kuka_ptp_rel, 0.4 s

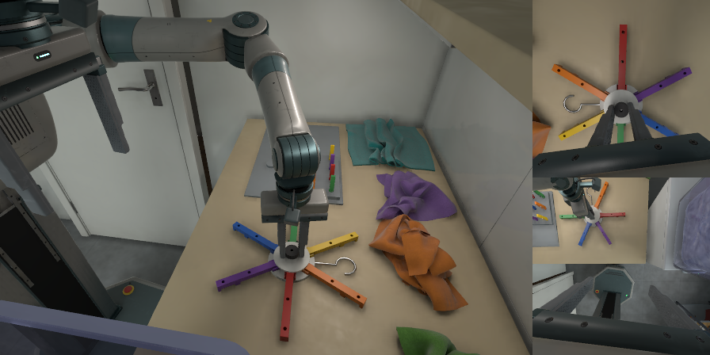R joints 124 25 -96 124 -60 81 -85, 411 -54 358, 0 0 -100, 0 -100 0, 128. L joints 90 26 -111 86 91 -69 -10, 658 141 43, 0 0 -100, -94 -35 0, 31. Torso joints 769. Base. Camera 753 -278 592, -27 74 -62, 95 32 -3

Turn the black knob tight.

L: PTP_REL {A1 -0.05, A2 0.41, A3 0.10, A4 0.51, A5 -0.26, A6 0.49, A7 -48.60}
L: GRIP(0.0)
